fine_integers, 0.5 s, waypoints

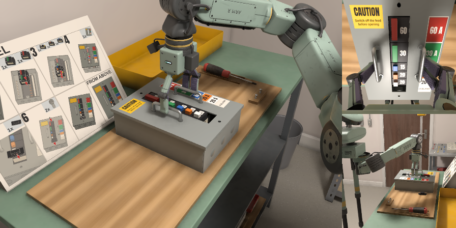R 637 -4 118, 0 0 -100, -6 -100 0, 107. Base. Camera 300 608 548, 42 -71 -56, -86 -50 0
63703,-398,11752,-31397,1014,-11,10682,0,0,0

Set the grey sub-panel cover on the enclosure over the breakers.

63732,-454,10659,-31394,1007,-7,9754,-1,4,0
